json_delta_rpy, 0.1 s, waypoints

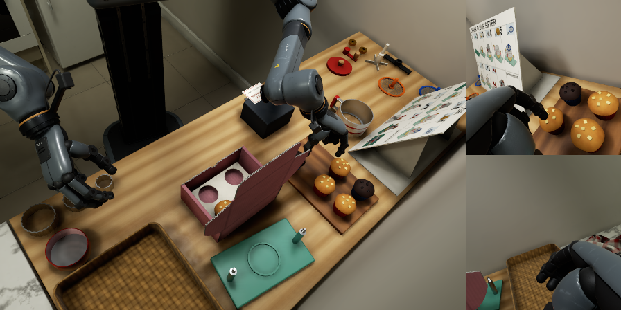R 637 -224 239, 29 64 -71, 91 -41 0, 40, tips 17 19 124, 26 75 125, 6 75 125, -13 40 67. L 668 307 125, 17 -7 -98, -23 -97 3, 49, tips 17 -2 124, 28 -91 125, 6 -43 74, -13 -40 66. Base. Camera 987 -207 819, -46 33 -82, 42 90 13

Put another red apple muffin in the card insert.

{"right": {"position": {"x": 0.1, "y": -0.1, "z": -0.4}, "grip": 0.41, "thumb": {"thumb_x": -0.1, "thumb_y": 0.2, "thumb_z": 0.0}, "index": {"index_x": 0.1, "index_y": -0.1, "index_z": 0.5}, "middle": {"middle_x": 0.0, "middle_y": 0.1, "middle_z": 0.0}, "ring": {"ring_x": 0.0, "ring_y": 0.0, "ring_z": 0.7}}, "left": {"position": {"x": 24.6, "y": 67.8, "z": -12.5}, "rotation": {"roll": 1.6, "pitch": 3.2, "yaw": 0.6}, "thumb": {"thumb_x": 0.1, "thumb_y": -0.9, "thumb_z": 0.0}, "index": {"index_x": 0.0, "index_y": 0.8, "index_z": 0.0}, "middle": {"middle_x": 0.0, "middle_y": 0.0, "middle_z": -0.2}, "ring": {"ring_x": 0.0, "ring_y": 0.0, "ring_z": 0.1}}}
